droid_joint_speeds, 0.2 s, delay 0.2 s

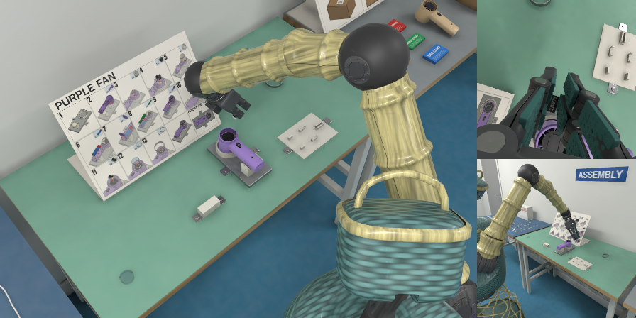R joints 147 -4 22 98 -49 -63 122, 770 -113 124, 18 -52 -83, -95 -30 -1, 13. Torso joints 427. Base. Camera -123 335 1189, 54 -27 -79, -44 -90 0

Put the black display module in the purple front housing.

[0.01, -0.08, 0.06, 0.06, 0.10, 0.02, 0.10, 0.92, 0.001, 0.000, 0.000, 0.00]
